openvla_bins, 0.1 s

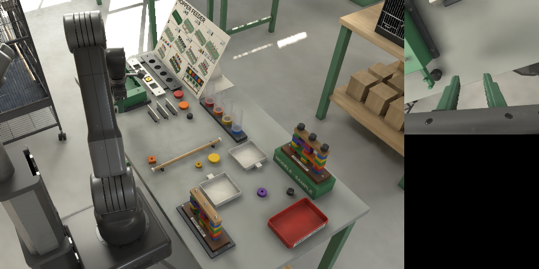R -318 -109 1574, -7 72 69, 30 67 -67, 35. Base. Camera 1143, 1 -70 -71

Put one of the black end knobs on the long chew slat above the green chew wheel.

118 119 140 128 121 119 82 128 128 128
